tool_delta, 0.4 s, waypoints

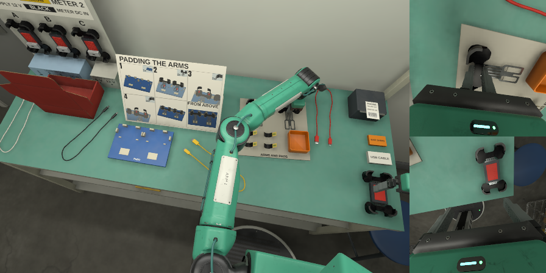R 594 792 143, -1 100 0, 98 1 -20, 110. L 367 974 552, 0 100 -1, -6 -1 -100, 17. Base. Camera 996, -1 92 39, 100 1 0

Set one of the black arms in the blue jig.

R500500500 L486509418500500501483 B500500500
